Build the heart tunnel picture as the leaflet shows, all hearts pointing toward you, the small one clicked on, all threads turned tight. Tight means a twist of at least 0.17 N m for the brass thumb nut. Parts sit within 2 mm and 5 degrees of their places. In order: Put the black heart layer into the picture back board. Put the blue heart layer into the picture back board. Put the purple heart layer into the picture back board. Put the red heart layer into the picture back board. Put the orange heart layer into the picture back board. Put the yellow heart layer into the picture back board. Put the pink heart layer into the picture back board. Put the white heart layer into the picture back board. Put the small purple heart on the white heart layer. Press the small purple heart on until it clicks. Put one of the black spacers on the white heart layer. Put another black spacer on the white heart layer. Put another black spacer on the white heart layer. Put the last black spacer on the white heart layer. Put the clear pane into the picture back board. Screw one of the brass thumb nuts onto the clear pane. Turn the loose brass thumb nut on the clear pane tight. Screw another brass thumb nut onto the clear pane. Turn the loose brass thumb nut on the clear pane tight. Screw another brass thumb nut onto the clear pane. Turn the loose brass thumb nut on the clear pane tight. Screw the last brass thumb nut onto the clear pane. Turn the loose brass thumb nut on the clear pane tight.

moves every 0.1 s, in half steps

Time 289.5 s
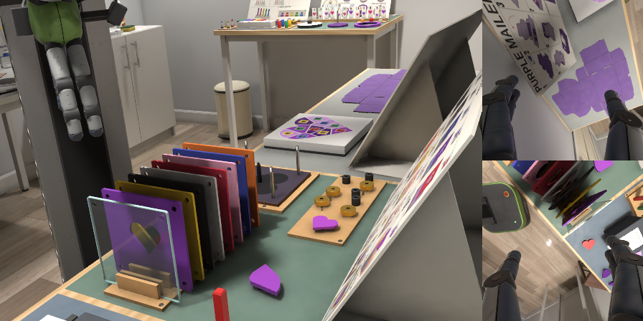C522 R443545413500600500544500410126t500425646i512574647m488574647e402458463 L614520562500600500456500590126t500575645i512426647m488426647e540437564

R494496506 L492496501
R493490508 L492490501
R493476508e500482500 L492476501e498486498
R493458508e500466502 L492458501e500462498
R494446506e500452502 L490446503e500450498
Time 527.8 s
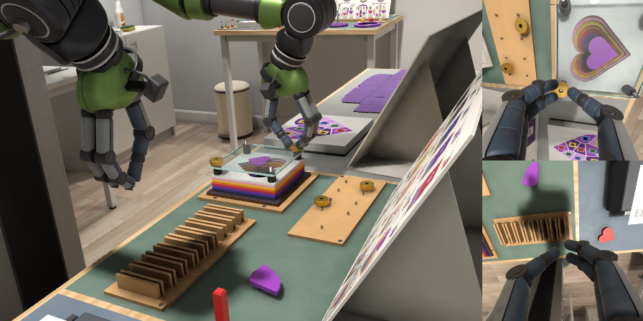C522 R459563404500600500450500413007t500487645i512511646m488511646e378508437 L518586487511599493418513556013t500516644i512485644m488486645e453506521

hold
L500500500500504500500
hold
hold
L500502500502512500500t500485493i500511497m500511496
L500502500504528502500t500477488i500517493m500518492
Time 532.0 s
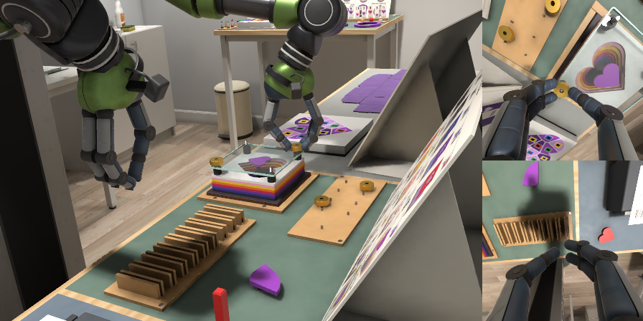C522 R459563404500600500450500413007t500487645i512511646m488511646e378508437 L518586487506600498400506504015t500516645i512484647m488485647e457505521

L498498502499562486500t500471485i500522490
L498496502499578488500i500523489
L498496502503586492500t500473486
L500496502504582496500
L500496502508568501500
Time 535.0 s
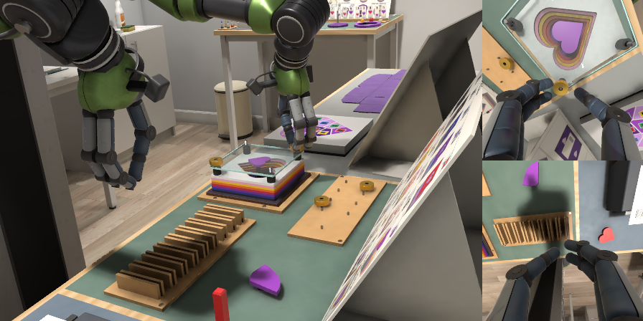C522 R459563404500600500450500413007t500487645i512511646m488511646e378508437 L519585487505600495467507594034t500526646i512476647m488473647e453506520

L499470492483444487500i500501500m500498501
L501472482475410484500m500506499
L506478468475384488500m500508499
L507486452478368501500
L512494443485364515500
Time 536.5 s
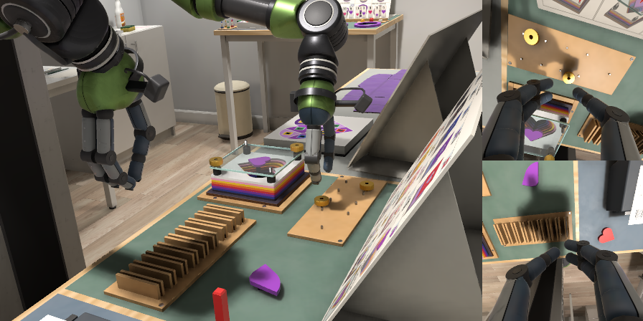C522 R459563404500600500450500413007t500487645i512511646m488511646e378508437 L525590457499600504478504403030t500524645i512477646m488477647e461503515

L503532480500372498500
L501526488500384496500
L500520494498404496500
L502512496498434496500
L500508498498464496500
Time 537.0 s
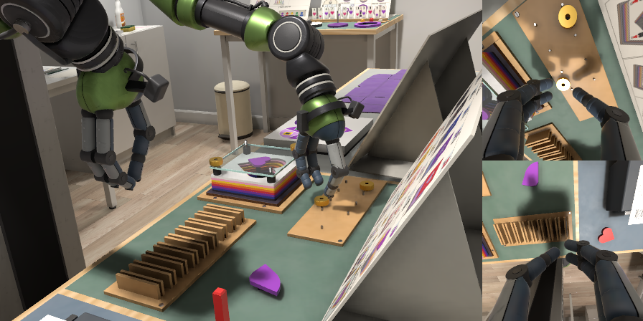C522 R459563404500600500450500413007t500487645i512511646m488511646e378508437 L525595455497600503547504412030t500524645i512477646m488477647e455505517

hold
hold
hold
hold
L500504502
L500510502
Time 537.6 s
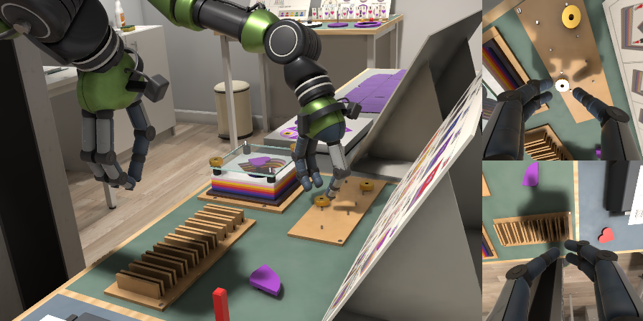C522 R459563404500600500450500413007t500487645i512511646m488511646e378508437 L526595455498600503550504414030t500524645i512477646m488477647e454505517

L500524502500498500500
L498532502
L498526502
L498514502
hold
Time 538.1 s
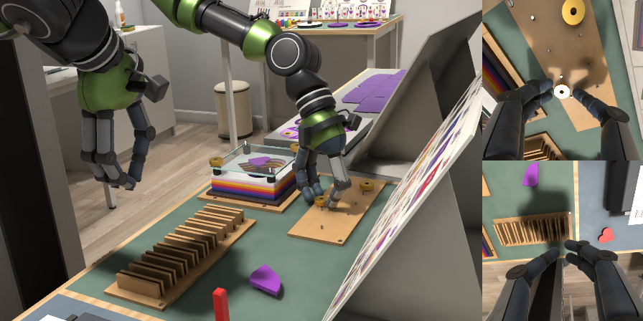C522 R459563404500600500450500413007t500487645i512511646m488511646e378508437 L526600455498600503551504414029t500524645i512477646m488477647e457504515

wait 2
Lt500492500i500508500m500506499
Lt500489500i500511500
Lt500493500i500505500m500506500
Lt500501500m500505500
Lt500498499i500503499m500501500
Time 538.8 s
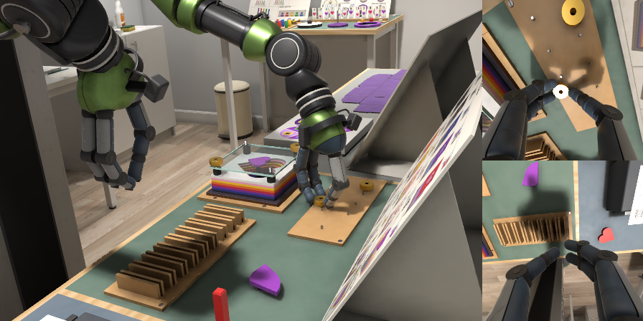C522 R459563404500600500450500413007t500487645i512511646m488511646e378508437 L526600455498600503551504414017t500517646i512483647m488483647e457504515

Lt500493498i500507498m500503499
Lt500489496i500509497m500505497
Lt500491497i500507498m500504498
L498488500
L498470500m500505499
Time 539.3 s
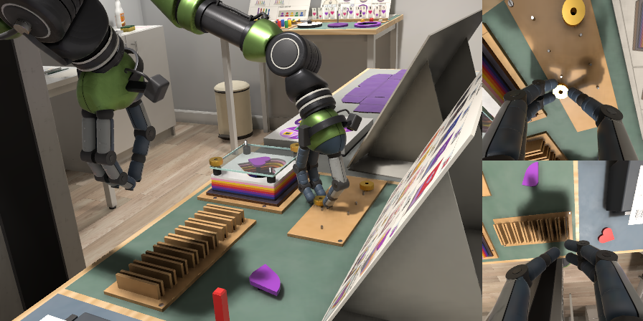C522 R459563404500600500450500413007t500487645i512511646m488511646e378508437 L526600455498600503551504414015t500516645i512484647m488483646e456504515

L493444508i500508497m500505498
L485420521m500506498
L469408544500504500500
L451410571502508500500t500491497i500509497m500506498
L434430596502514500500i500510497m500507498
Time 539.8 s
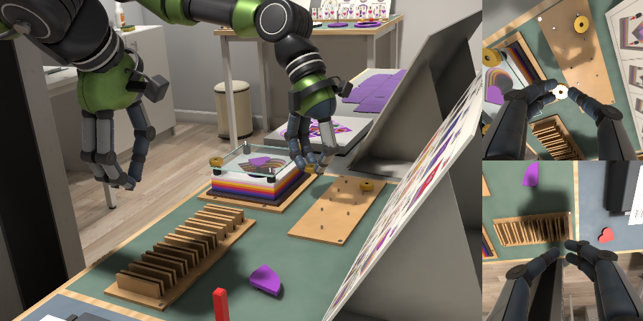C522 R459563404500600500450500413007t500487645i512511646m488511646e378508437 L522585461498600503549504413015t500516645i512484647m488483646e446507524

L423458613500520500500t500490497
L416482623500526502500
L414496627500530502500t500490496
L414500625502528502500
L416500619500522500500
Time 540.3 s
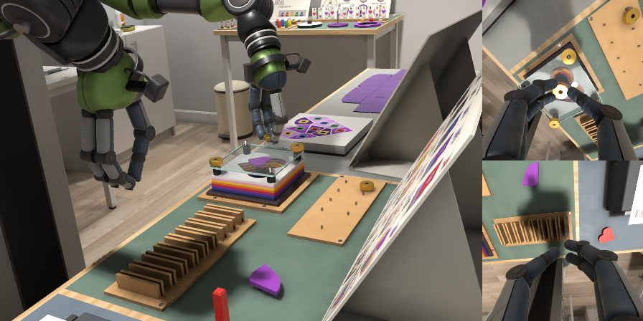C522 R459563404500600500450500413007t500487645i512511646m488511646e378508437 L505580486499600503533504406015t500515645i512484647m488483646e423507537

L429506600500514500500
L449516571500508500500
L471520540
L487516517
hold
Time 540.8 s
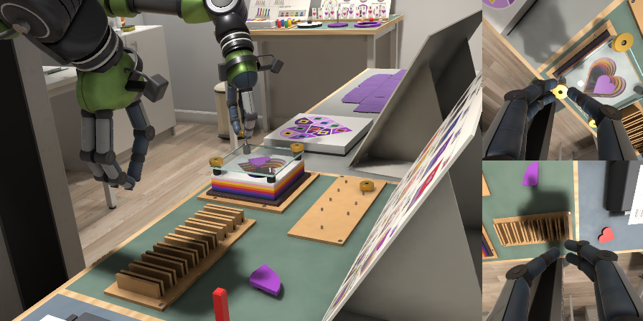C522 R459563404500600500450500413007t500487645i512511646m488511646e378508437 L495582500499600503527503404015t500515645i512484647m488483646e411504538

L498502502502500500500
hold
hold
L498498500t500489496i500512496m500509497
L500500498t500486494i500514494m500511495
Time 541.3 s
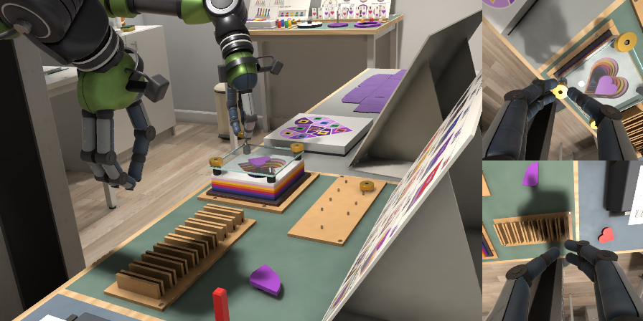C522 R459563404500600500450500413007t500487645i512511646m488511646e378508437 L495583500499600504527504404015t500515645i512484647m488483646e411504538

L500504498m500512496
L500510500m500511496
L498514500
L498514500500504500500
L498510500500524500500
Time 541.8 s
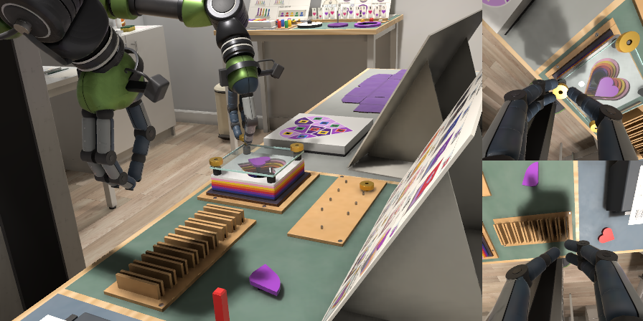C522 R459563404500600500450500413007t500487645i512511646m488511646e378508437 L495585500499600504527504404014t500515645i512485647m488483646e412504538

L496504500498550500500
L496500500498586500500
L494498500498616500500
L494496500498636502500
L492496501498644502500
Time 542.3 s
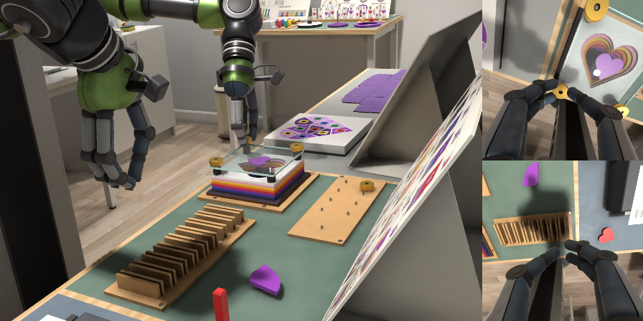C522 R459563404500600500450500413007t500487645i512511646m488511646e378508437 L495586499502600504466504406014t500515645i512485647m488484646e419506535

L494496504500646502500
L494496506500646500500
L492496505501646492500
L492498507499646482500
L492498507501646480500
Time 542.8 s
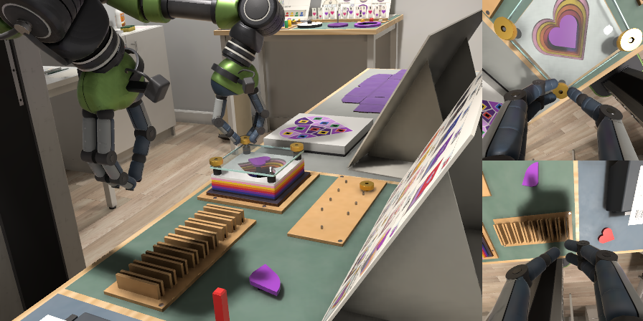C522 R459563404500600500450500413007t500487645i512511646m488511646e378508437 L494586500508600499402508484014t500515645i512485647m488484646e428507534

L493498510503646482500
L497496508509646491500
L501496508512644501500
L504496506517644509500
L506496504521646515500
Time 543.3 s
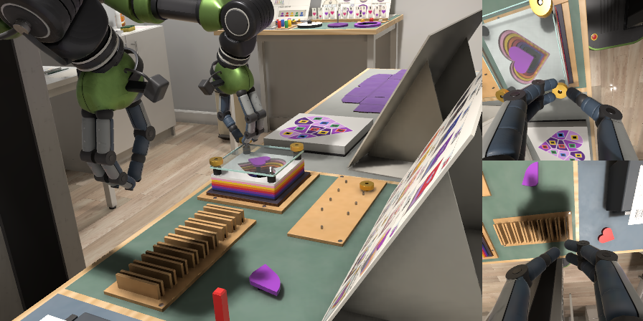C522 R459563404500600500450500413007t500487645i512511646m488511646e378508437 L494586501508599493438511578014t500514644i512484647m488483646e429507535

L506496502517646511500
L506496502512646505500
L504496502504646500500
L504496502502646498500
L504496500500646498500
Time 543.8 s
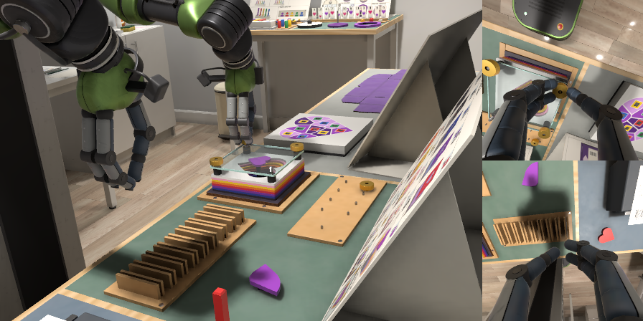C522 R459563404500600500450500413007t500487645i512511646m488511646e378508437 L495586501498600498538503592014t500515644i512484647m488483646e425507540

L504496498500646498500
L502498498500646502500
L502498496500644506500
L502498496499624508500
L500498496499596508500
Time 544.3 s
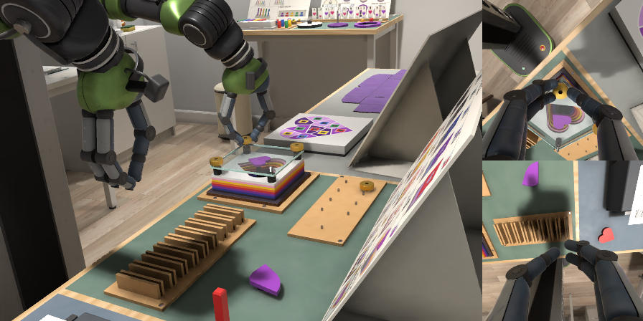C522 R459563404500600500450500413007t500487645i512511646m488511646e378508437 L496586501493600502599506514014t500515645i512484647m488483646e416504546

L500498498500558504500
hold
hold
hold
hold
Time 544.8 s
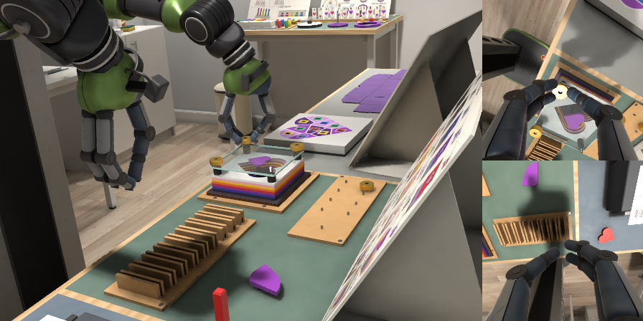C522 R459563404500600500450500413007t500487645i512511646m488511646e378508437 L496586500492600505599508489014t500515645i512484647m488483646e414504546

L498498500498496500500t500490497i500511496m500509497
L496498500498490500500t500497499i500504499m500503499
L496496502496474496500t500501500i500499500m500499500
L496496502496452494500t500502500i500498500m500498500
L496496504497416492500t500502500i500497500m500497500
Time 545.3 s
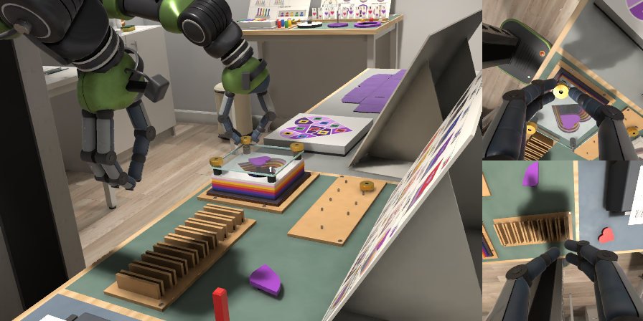C522 R459563404500600500450500413007t500487645i512511646m488511646e378508437 L496585501494600502600506506019t500518645i512482647m488481646e414504547

L496496504497384490500t500503500i500496500m500496500
L498496504499364492500t500505500i500495500
L500496502500356494500t500506500
L500496502502354498500t500503500
L496496502502354500500t500501500
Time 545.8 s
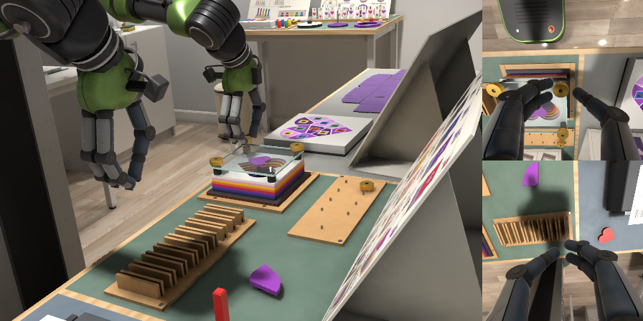C522 R459563404500600500450500413007t500487645i512511646m488511646e378508437 L495585501499600497551503586029t500524645i512477647m488478646e422506543

L496496502502354500500
L494498502500352502500
L492498501492352497500
L490500501485354491500
L490500501481354489500
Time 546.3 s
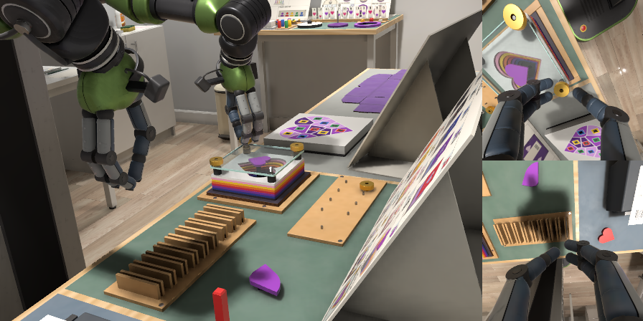C522 R459563404500600500450500413007t500487645i512511646m488511646e378508437 L494585501507600494449509586030t500524645i512477647m488478646e430507535

L492500501481354491500
L496498498486354499500
L498498496491354509500
L500498496499354520500
L502498496500354526500
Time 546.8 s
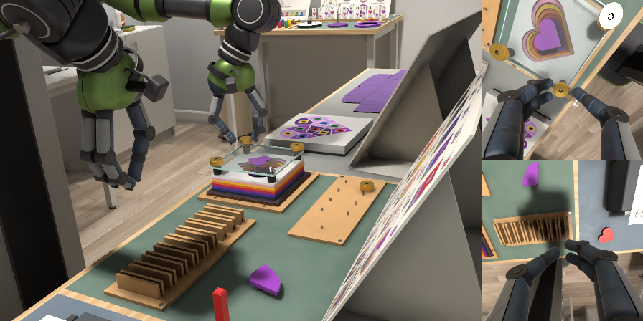C522 R459563404500600500450500413007t500487645i512511646m488511646e378508437 L494585500510600498401510497030t500524645i512477647m488478646e428507534

L502498496499354522500
L500498498497354514500
L498498500498354506500
L498498500500354502500
L500500500500354500500
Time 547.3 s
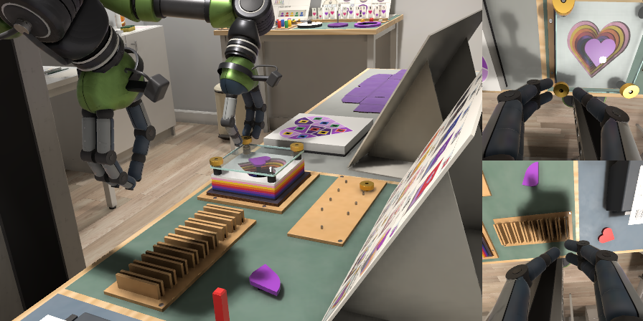C522 R459563404500600500450500413007t500487645i512511646m488511646e378508437 L495585500500600502454502411030t500524645i512477647m488478646e423507534

L502500500500354498500
L502502500502354498500
L502502502504358500500
L502502502506378502500
L502500502508406503500
